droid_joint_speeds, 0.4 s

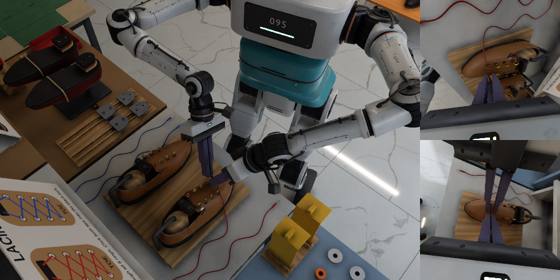R joints 88 34 -95 113 62 -64 7, 506 -39 121, 43 28 -86, 90 -26 36, 2. L joints 105 28 -121 94 118 -32 117, 519 -4 116, 16 -56 -81, 90 -26 36, 12. Torso joints 358. Base. Camera 967 264 1071, -48 -30 -82, -47 88 -4

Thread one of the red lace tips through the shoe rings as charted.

[0.00, 0.00, 0.00, 0.00, 0.00, 0.00, 0.00, 0.87, 0.00, 0.00, 0.00, 0.00, 0.00, 0.00, 0.00, 1.00, 0.000, 0.000, 0.000, 0.000]
